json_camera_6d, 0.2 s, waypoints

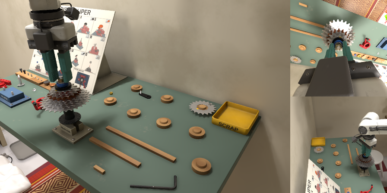R -206 -51 573, 2 88 48, -99 -6 15, 25. Base. Camera 395, -2 -88 -48
{"arm": {"position": [-0.206, -0.051, 0.573], "rotation": [-0.163, 0.480, -0.862, -0.986, -0.059, 0.153], "gripper": 0.025}, "base": [0.000, 0.000, 0.000]}

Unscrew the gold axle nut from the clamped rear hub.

{"arm": {"position": [-0.206, -0.051, 0.573], "rotation": [-0.582, 0.405, -0.705, -0.813, -0.266, 0.519], "gripper": 0.000}, "base": [0.000, 0.000, 0.000]}
